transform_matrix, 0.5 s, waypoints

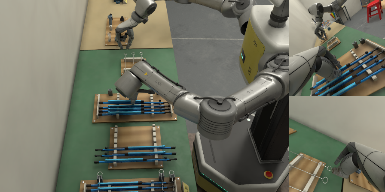R 666 -230 50, 2 21 -98, 100 -7 0, 4, tips 16 36 134, 17 65 136, 7 47 80, -11 43 72. L 632 135 43, 1 -5 -100, -1 100 -5, 0, tips 17 -41 134, 26 -57 135, 7 -58 135, -11 -47 60. Base. Camera 622 1062 1002, -3 -70 -71, -100 4 0
right matrix: 0.068 0.998 0.016 0.666 0.976 -0.070 0.207 -0.230 0.208 0.002 -0.978 0.050; gripper: 0.004; thumb: 0.016 0.036 0.134; index: 0.017 0.065 0.136; middle: 0.007 0.047 0.080; ring: -0.011 0.043 0.072
left matrix: -1.000 -0.005 0.006 0.632 -0.006 0.999 -0.054 0.135 -0.006 -0.054 -0.999 0.043; gripper: 0.000; thumb: 0.017 -0.041 0.134; index: 0.026 -0.057 0.135; middle: 0.007 -0.058 0.135; ring: -0.011 -0.047 0.060
base: 0.000 0.000 0.000

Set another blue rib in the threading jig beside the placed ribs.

right matrix: 0.068 0.998 0.016 0.667 0.976 -0.070 0.207 -0.230 0.207 0.001 -0.978 0.050; thumb: 0.016 0.037 0.134; index: 0.016 0.065 0.136; ring: -0.010 0.044 0.071
left matrix: -1.000 -0.006 0.006 0.632 -0.006 0.998 -0.055 0.134 -0.005 -0.055 -0.998 0.040; gripper: 0.002; thumb: 0.017 -0.040 0.134; index: 0.026 -0.059 0.135; middle: 0.007 -0.059 0.136; ring: -0.011 -0.046 0.060
